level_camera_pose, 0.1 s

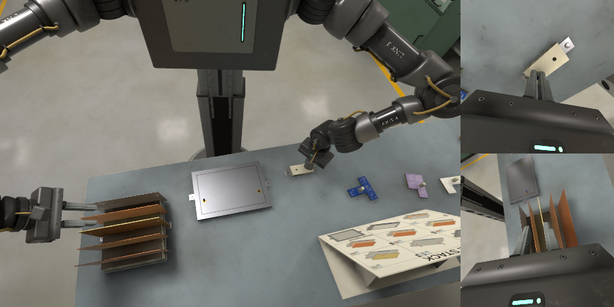R -344 618 186, 59 78 21, 18 13 -97, 26. L 303 861 455, 0 100 0, -71 0 70, 5. Base. Camera 1717, 0 86 51, 100 0 0
R414655296559578521518513403026 L576715364500600500429500570005 B500500500

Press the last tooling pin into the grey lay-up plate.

R414660297 L576712364500600500429500570000
